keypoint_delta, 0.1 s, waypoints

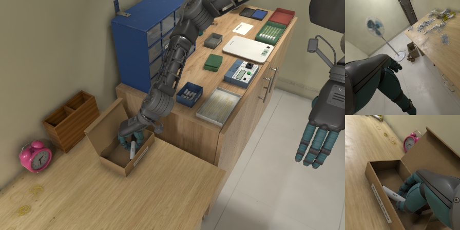R -151 796 617, -1 100 0, -100 -1 -4, 13, tips 16 32 124, 24 59 125, 7 60 125, -10 43 56. L 294 471 381, 0 100 0, 51 0 86, 96, tips 15 12 123, 21 -106 124, 4 -106 125, -13 -107 122. Base. Camera 786, -1 72 70, 100 1 0

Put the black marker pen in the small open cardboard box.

R500499500488500500514500501t500502500i499499500m500499500r500500500 B500500500
